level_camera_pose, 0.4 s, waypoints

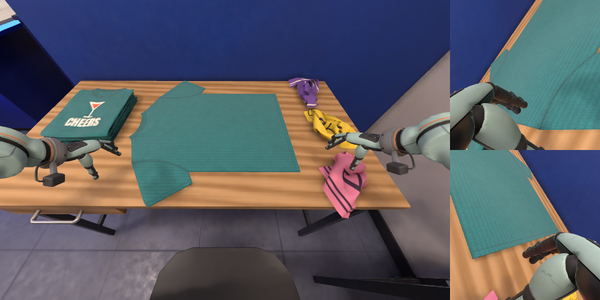R 349 391 268, 1 100 0, -44 1 90, 72, tips 13 -1 106, 18 83 106, 4 84 106. L -345 391 242, -1 100 0, -33 -1 -95, 72, tips 13 1 106, 18 -83 106, 3 -84 106. Base. Head 0 45. Camera 1343, 0 80 60, 100 0 0
R587598317501600500456501590072t500500500i500500500m500500500 L414598310499600500467499405072t500500500i500500500m500500500 B500500500 E500500

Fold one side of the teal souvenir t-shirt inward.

R579606321500600500445500584066t500502499i500493499m500495500 L424606307499600499470499404066t500498499i500507499m500505500
